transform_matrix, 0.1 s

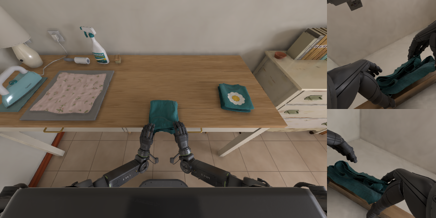R 421 -62 802, 93 33 -14, 15 0 99, 76, tips 13 -7 104, 18 80 106, 3 84 106, -11 83 102, -23 84 88. L 413 56 804, 95 -32 1, 1 -1 -100, 71, tips 13 1 105, 17 -83 106, 3 -83 105, -10 -84 102, -23 -84 88. Base. Head 0 54. Camera 124 0 1403, 58 0 -81, 0 -100 0
right matrix: -0.327 0.145 0.934 0.421 0.944 -0.003 0.331 -0.062 0.051 0.989 -0.136 0.802; gripper: 0.076; thumb: 0.013 -0.007 0.104; index: 0.018 0.080 0.106; middle: 0.003 0.084 0.106; ring: -0.011 0.083 0.102; little: -0.023 0.084 0.088
left matrix: -0.324 0.008 0.946 0.413 -0.946 -0.007 -0.324 0.056 0.004 -1.000 0.010 0.804; gripper: 0.071; thumb: 0.013 0.001 0.105; index: 0.017 -0.083 0.106; middle: 0.003 -0.083 0.105; ring: -0.010 -0.084 0.102; little: -0.023 -0.084 0.088
base: 0.000 0.000 0.000
head: -0.002 0.950

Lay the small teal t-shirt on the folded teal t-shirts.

right matrix: -0.328 0.133 0.935 0.422 0.944 -0.003 0.331 -0.062 0.047 0.991 -0.125 0.803; gripper: 0.059; thumb: 0.013 0.002 0.105; index: 0.018 0.073 0.105; middle: 0.003 0.072 0.106; ring: -0.011 0.070 0.102; little: -0.023 0.078 0.091
left matrix: -0.324 -0.001 0.946 0.415 -0.946 0.001 -0.324 0.056 -0.001 -1.000 -0.002 0.804; gripper: 0.051; thumb: 0.013 -0.011 0.105; index: 0.018 -0.071 0.105; middle: 0.003 -0.072 0.105; ring: -0.010 -0.072 0.102; little: -0.023 -0.077 0.091
